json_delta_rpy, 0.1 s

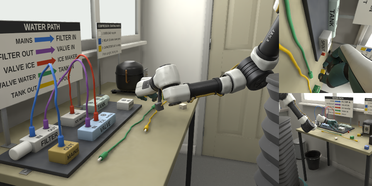R 311 -585 57, -39 -70 -60, 88 -48 -1, 10, tips 15 29 125, 15 64 125, 6 44 74, -10 40 66, -21 39 59. Base. Camera 547 388 353, -19 -95 -26, -98 20 0

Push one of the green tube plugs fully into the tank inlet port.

{"arm": {"position": {"x": -3.4, "y": -3.9, "z": -3.4}, "rotation": {"roll": -0.2, "pitch": -0.1, "yaw": -1.2}, "grip": 0.11}}
